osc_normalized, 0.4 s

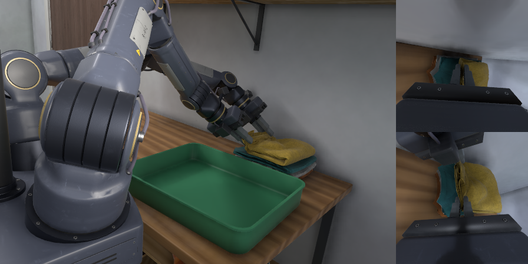R 630 -34 89, 69 -38 -61, 6 -82 57, 7. L 755 -24 88, 39 -65 -66, 6 -69 72, 8. Base. Camera -114 -596 392, 66 69 -30, 74 -67 8

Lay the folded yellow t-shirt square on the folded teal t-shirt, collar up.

[0.001, 0.018, -0.009, -0.018, -0.002, 0.000, 0.92, -0.002, 0.021, -0.010, -0.014, 0.014, -0.022, 0.92, 0.000, 0.000, 0.000]
